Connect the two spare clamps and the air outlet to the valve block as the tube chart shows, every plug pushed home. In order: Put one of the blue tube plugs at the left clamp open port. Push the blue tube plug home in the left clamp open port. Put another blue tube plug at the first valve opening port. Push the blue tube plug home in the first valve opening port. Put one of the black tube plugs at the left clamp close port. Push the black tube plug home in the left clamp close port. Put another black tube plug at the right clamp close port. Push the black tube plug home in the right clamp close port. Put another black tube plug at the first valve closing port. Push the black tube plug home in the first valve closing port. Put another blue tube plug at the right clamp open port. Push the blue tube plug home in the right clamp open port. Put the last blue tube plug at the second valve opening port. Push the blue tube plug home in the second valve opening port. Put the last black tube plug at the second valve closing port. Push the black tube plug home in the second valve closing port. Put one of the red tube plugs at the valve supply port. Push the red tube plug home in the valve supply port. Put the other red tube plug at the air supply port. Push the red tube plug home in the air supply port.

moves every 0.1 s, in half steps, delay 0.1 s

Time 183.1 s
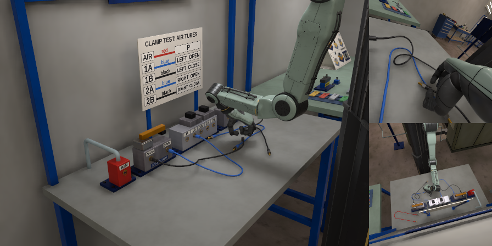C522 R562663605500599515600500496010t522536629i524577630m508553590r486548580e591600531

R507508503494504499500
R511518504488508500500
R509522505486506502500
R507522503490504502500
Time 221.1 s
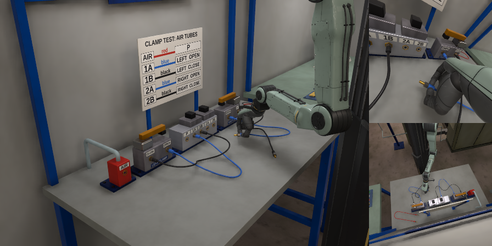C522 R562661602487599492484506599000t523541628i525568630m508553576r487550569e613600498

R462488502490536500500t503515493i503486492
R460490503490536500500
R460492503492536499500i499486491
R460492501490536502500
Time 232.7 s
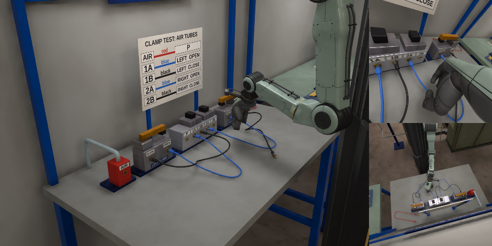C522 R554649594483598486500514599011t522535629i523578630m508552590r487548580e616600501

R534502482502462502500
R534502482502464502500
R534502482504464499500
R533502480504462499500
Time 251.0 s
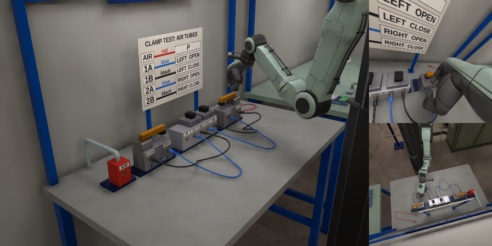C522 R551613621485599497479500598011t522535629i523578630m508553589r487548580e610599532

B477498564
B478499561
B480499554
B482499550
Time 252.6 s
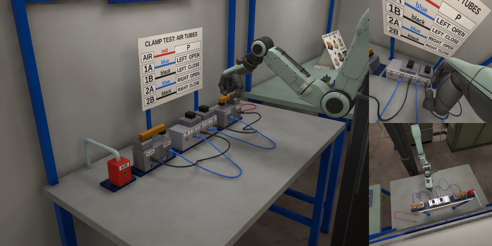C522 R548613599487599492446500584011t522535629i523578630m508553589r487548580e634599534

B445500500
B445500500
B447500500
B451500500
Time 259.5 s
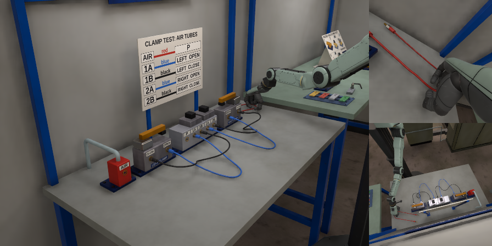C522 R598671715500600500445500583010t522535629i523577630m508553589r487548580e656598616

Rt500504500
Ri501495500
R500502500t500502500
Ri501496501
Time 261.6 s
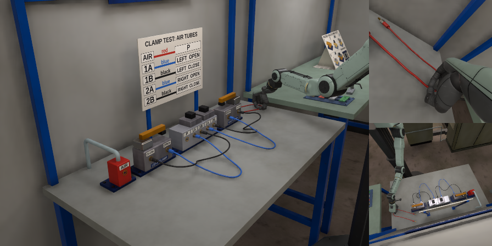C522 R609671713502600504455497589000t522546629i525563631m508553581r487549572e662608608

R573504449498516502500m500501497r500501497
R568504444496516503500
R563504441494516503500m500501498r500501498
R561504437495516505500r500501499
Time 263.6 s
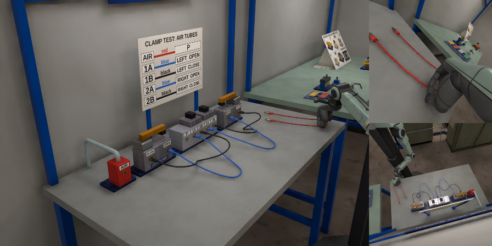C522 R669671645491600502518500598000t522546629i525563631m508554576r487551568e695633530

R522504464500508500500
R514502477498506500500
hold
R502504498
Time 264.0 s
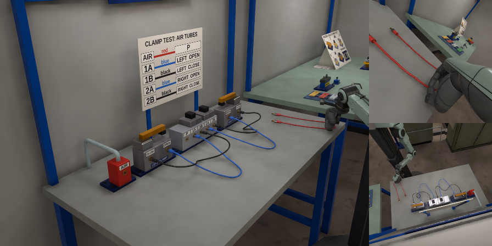C522 R675671636490599503526500597000t522546629i525563631m508554576r487551568e697631521

hold
hold
Rt502515491i503487491m500500501r500500501
Rt501505496i501497496m500500502r500498505
Rt501493499i499510499m500499507r500500508
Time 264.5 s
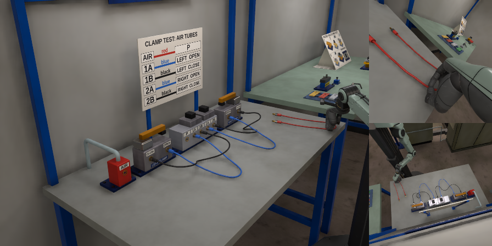C522 R675671635490600503527500596000t522546629i525563631m508554576r487551568e697631521

Rt500489501i498514500m500499508r500498510
R500500500t500488501i498514500
Rt500492502i499509501r500498504
Rt500495500m500499506
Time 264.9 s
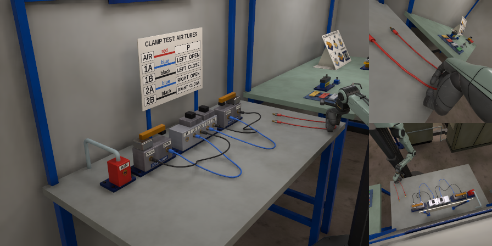C522 R675671635491600502527500596008t522537628i524576630m508553584r487549578e697631521

Ri500500501
R500494500t500501499i500498499m500500503
R498482500t501508498i501494498m500500497r500501497
R487472506t501512496i502490496r500500496
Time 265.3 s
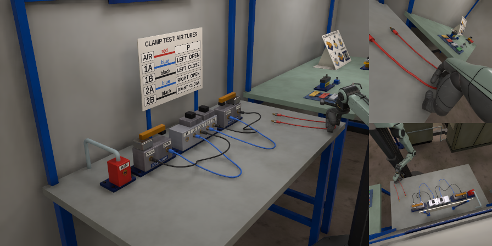C522 R675671635491600502527500596013t522533628i523579630m508552589r487548580e697631521

R468468513500502502500t501511496i502491496m500500496
R447472523500504502500t499495502i499504502m500500503r500500503
R426482531500504502500m500500503
R413492535500506502500
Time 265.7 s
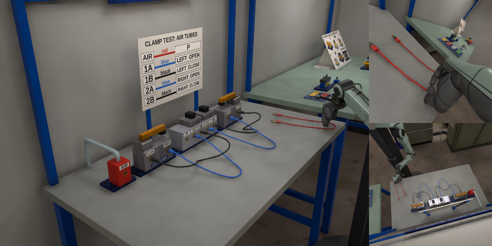C522 R669665638490599503528500596000t523544625i525570627m508552586r487548577e697632527

R409496537500506502500m500500501
R409498537501506504500
R409498537501506504500
R411498537501506504500
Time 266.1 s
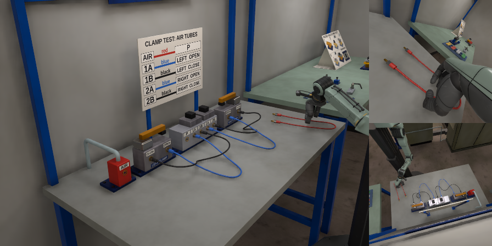C522 R649664646489599504533500594010t522535628i523577630m508552589r487549580e692634543

R416498534500504502500
R426498531500504502500
R437498525501504504500
R452498518
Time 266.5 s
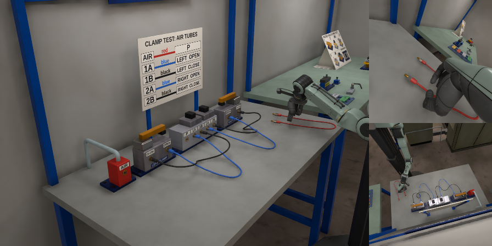C522 R630663653488599505537500593010t522535628i523577630m508552589r487549580e682633557

R466498514500502502500
R477498510
hold
hold
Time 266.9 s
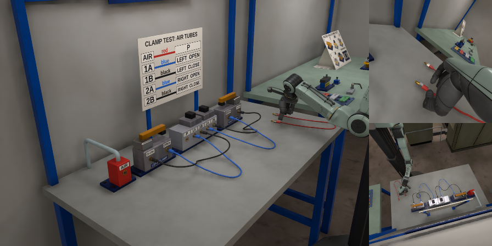C522 R621663657487599506539500592010t522535628i523577630m508552589r487549580e676632562

hold
hold
hold
hold
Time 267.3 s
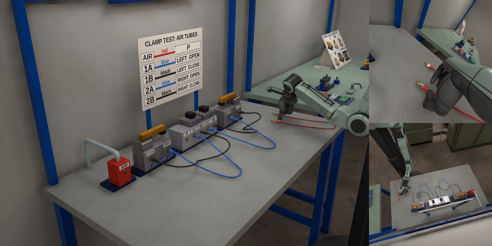C522 R621663657486599506539500592010t522535628i523577630m508552589r487549580e676632562

hold
R499512506500506500500
R496524513500510500500
R494530511500510500500
R495532507500508500500
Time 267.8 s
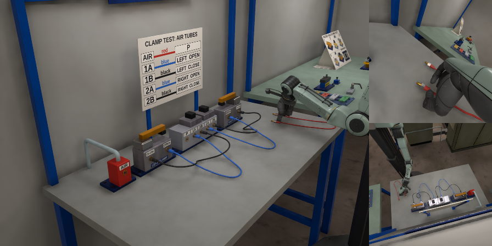C522 R621666659487599506543500590010t522535628i523577630m508552589r487549580e675631563

R498526502
R500518500
hold
hold
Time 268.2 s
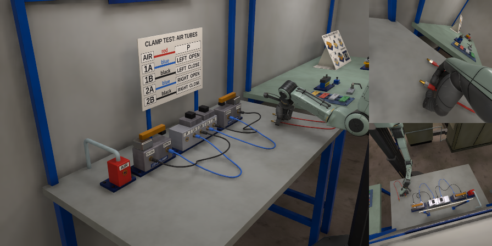C522 R620671659487599507545500589010t522535628i523577630m508552589r487549580e675631564

Rt500501501i500499501
Rt500504501i500496501
hold
Rt500503500i501495500
Rt500502500i501495500
Ri501495500
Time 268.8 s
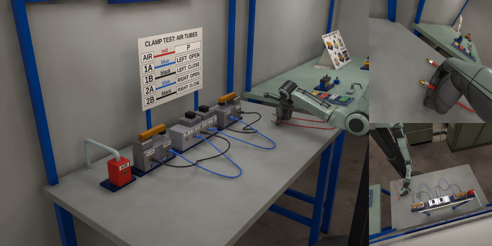C522 R620671659487599507545500589004t522539629i524573631m508552589r487549580e675631564

Rt500501500i500495500
Rt500501499i500498499r500500499
Rt501507496i501493495m500500497r500500497
Rt502513493i503488492m500500496r500500496
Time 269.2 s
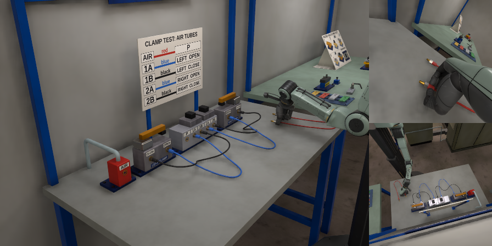C522 R620671659487599507545500589001t522540629i524569631m508552589r487549580e675631564

R500500500t502514493i503487493
R500486500t502515493i502486493m500500496r500500497
R502470498t502514494m500500496r500500497
R506456485500496500500m500500496r500500497
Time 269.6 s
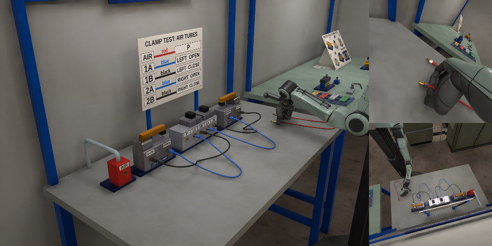C522 R620671659487599506545500589000t522542627i526567629m508552585r487549576e675631564

R511448468500490500500t503515494m500500496r500501497
R511456443500484500500m500500496r500501497
R509470419500480500500
R502482404500478500500m500501497r500501497
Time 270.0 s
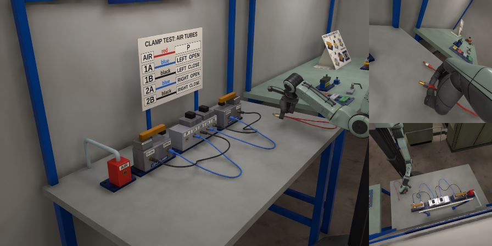C522 R622660652486599506539500592000t522542628i525568630m508552579r487550571e678632560

R496490401498478500500
R494496404498478500500
R494496404498478500500m500501499r500501498
R492496402498480500500
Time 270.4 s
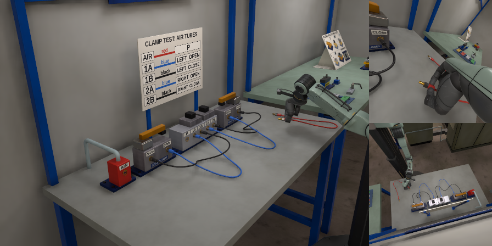C522 R622657631485599504523499597000t522542628i525568630m508553576r487551569e689634547

R492496402498480498500
R490500402498478498500
R486504403496478499500
R484506405495480497500
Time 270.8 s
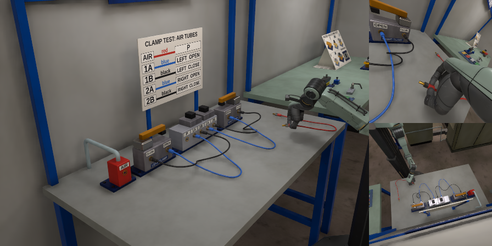C522 R620656609486599502508499600000t522542628i525568630m508554576r487551567e701633541

R482508406495480495500
R478512404495480495500
R476512405495480495500
R478512404493480495500
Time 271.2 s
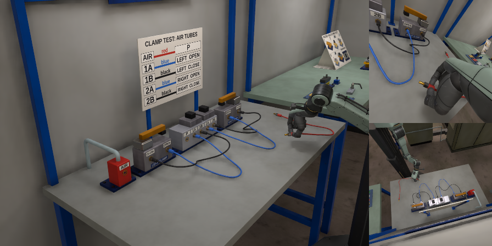C522 R616658588489599499493500600000t522542628i525568630m508554576r487551567e708633543

R478512404493482495500
R476514405495480497500
R472516405498478498500
R470518408498478500500
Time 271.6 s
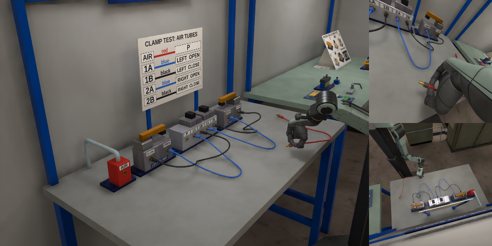C522 R612660567493600496479502598000t522542628i525568630m508554576r487551567e707633548

R469520410497478505500
R470520418497478507500
R472518430497478509500
R479514445497482509500
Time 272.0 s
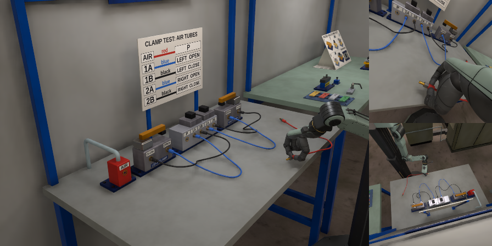C522 R605664548491599495463501593000t522542628i525568630m508554576r487551567e703633551

R483512458497486507500
R490508475
hold
hold
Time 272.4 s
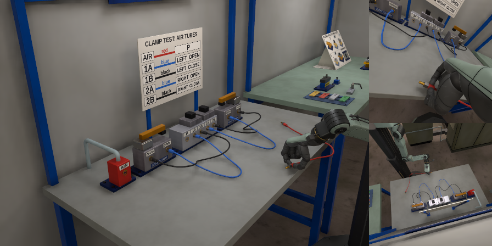C522 R601667538487599494454500589000t522542628i525568630m508554576r487551567e702633551

hold
hold
hold
R498500500
hold
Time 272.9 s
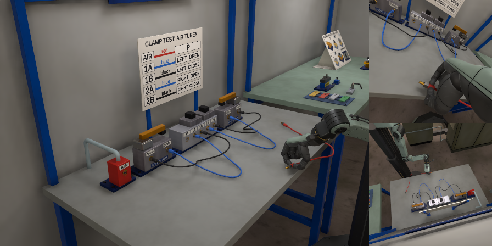C522 R601667538487599493454500589000t522542628i525568630m508554576r487551567e702633551

hold
hold
R500496500
R500486500e500488500
R500472500e502472500
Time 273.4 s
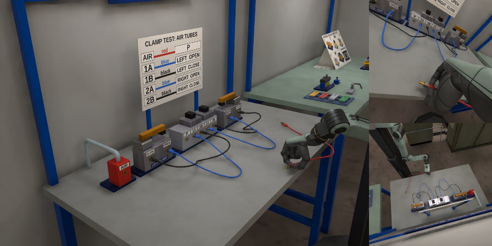C522 R601666538487599493454500589000t522542628i525568630m508554576r487551567e702633551

R500462500e500460500
R500452500e500458500
R500448500e498458498
R500452500e498460500
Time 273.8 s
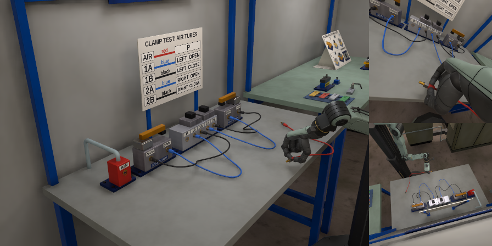C522 R601658538487599493454500589000t522542628i525568630m508554576r487551567e702626551

R500458500e500460500
R500462500e500460500
R500462500e500460500
R500460500e500460500
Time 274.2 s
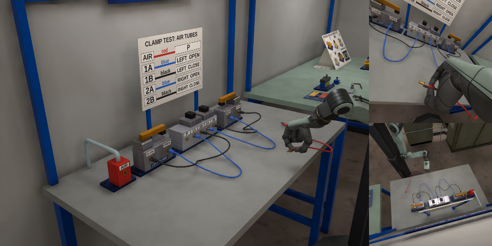C522 R601648538487599493454500589000t522542628i525568630m508554576r487551567e702617551

R500460500e500460500
R500462500t504515493e502460502
R500462500e502460502
R500466500e502460502
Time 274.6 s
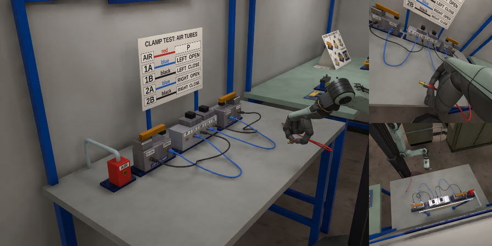C522 R601639538487599493454500589000t522542628i525568630m508554576r487551567e702608551

R500476500e504464501
hold
hold
hold
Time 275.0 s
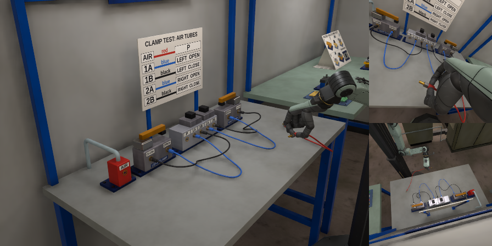C522 R601634538487599493454500589000t522542628i525568630m508554576r487551567e702600551

hold
hold
B502500500
B507500502
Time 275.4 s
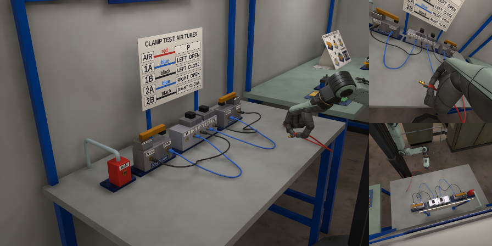C522 R601634538487599493454500589000t522542628i525568630m508554576r487551567e702601551

B514500504
B522500507
B529500509
B536500511
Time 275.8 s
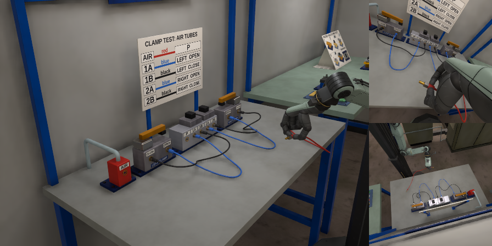C522 R596634532487599492452500588000t522542628i525568630m508554576r487551567e697601548

B542501513
B547501515
B552501514
B556501515
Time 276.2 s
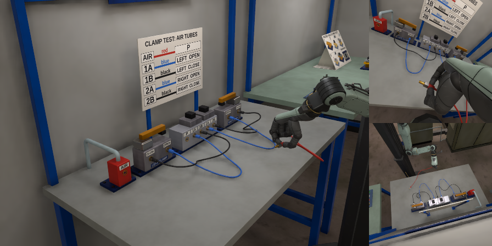C522 R583634518487599492449500586000t522542628i525568630m508554576r487551567e683601537

B559501517
B561501518
B562501518
B562501518
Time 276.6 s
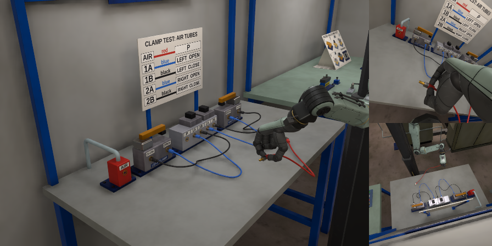C522 R562634493488599491444500583000t522542628i525568630m508554576r487551567e664601519

B561501518
B559501518
B557501517
B553501515
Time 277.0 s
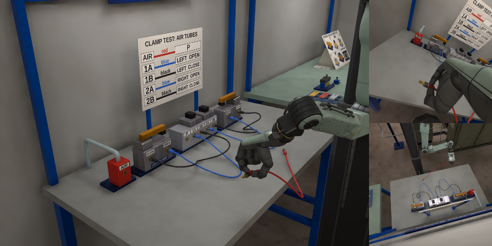C522 R545634468489599491440500580000t522542628i525568630m508554576r487551567e644601501

B548501514
B543501512
B538500510
B531500508
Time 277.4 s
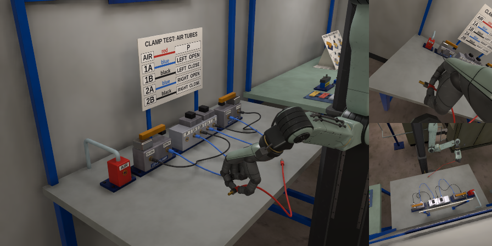C522 R532634449489599490436500577000t522542628i525568630m508554576r487551567e630601484

B524500508
B517500506
B509500503
B505500499
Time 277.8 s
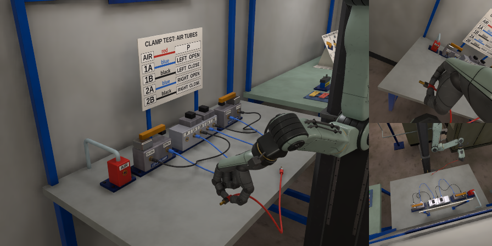C522 R526634440489599490435500576000t522542628i525568630m508554576r487551567e622601476

B511500490
B523500478
B536499467
R491504493 B545498459
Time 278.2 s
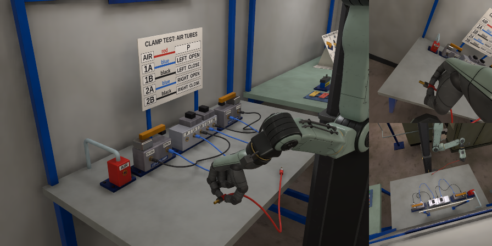C522 R521633440488599490438500579000t522542628i525568630m508554576r487551567e618601472

B550498455
B552498454
B549498456
B543498461
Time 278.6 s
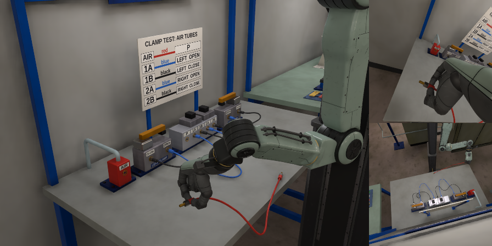C522 R499634438488599492450500586000t522542628i525568630m508554576r487551567e602601457

B534499470
B522499482
R504498499 B509500493
R507496503500500502500
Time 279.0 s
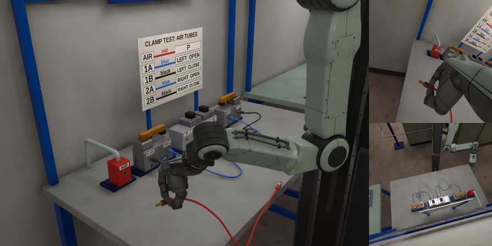C522 R486634439487599494457500590000t522542628i525568630m508554576r487551567e589601449

hold
hold
hold
R495502497
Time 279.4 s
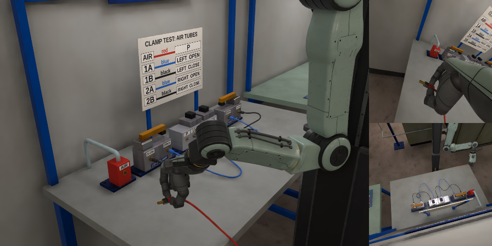C522 R488634439486599493457500590000t522542628i525568630m508554576r487551567e589601449

hold
hold
hold
hold
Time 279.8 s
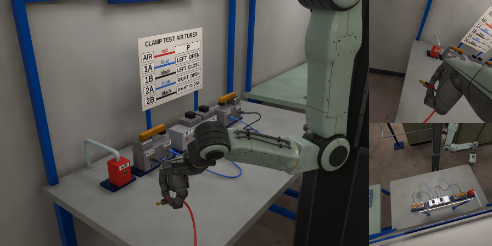C522 R487634439486599494457500590000t523542628i525568630m508554576r487551567e589601449

hold
hold
hold
hold
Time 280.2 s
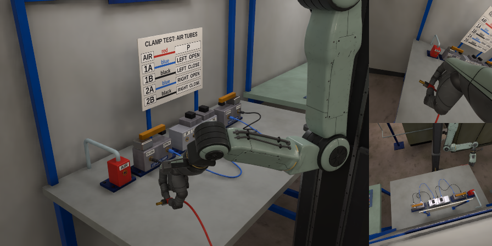C522 R487634439487599494457500590000t523542628i525568630m508554576r487551567e589601449

hold
hold
hold
hold
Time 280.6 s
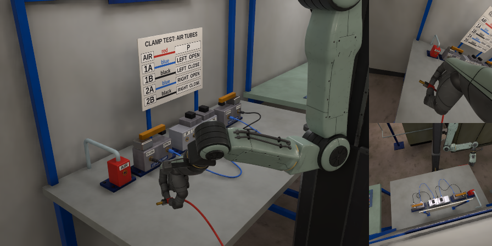C522 R487634439486599494457500590000t523542628i525568630m508554576r487551567e589601449

hold
hold
hold
hold
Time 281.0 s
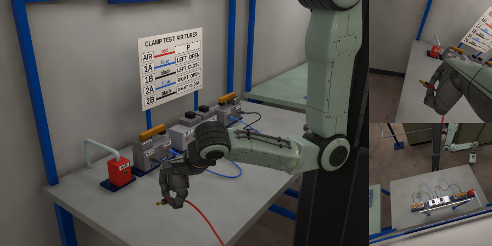C522 R487634439486599494457500590000t523542628i525568630m508554576r487551567e589601449

hold
hold
hold
hold
